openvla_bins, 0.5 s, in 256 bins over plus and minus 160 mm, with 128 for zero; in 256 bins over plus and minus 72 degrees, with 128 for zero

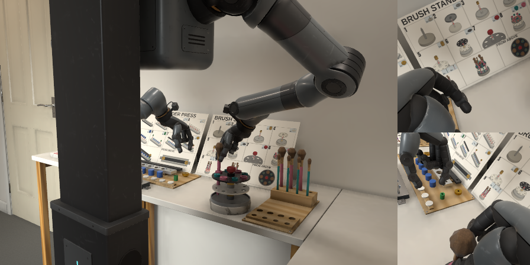R 77 85 1165, -41 91 2, -11 -7 99, 0, tips 17 35 124, 24 58 125, 6 45 63, -14 43 56. L -56 59 1275, 19 98 1, -54 11 -84, 20, tips 17 -21 123, 26 -71 124, 6 -44 75, -13 -40 67. Base. Camera 1250, 1 -99 -17

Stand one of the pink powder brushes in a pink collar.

131 128 130 128 128 128 16 127 121 129 129 136 130 128 128 129 128 128 129 128 128 128 128 128 128 54 128 128 128 128 128 128 128 128 128 128 128 128 128 128 128
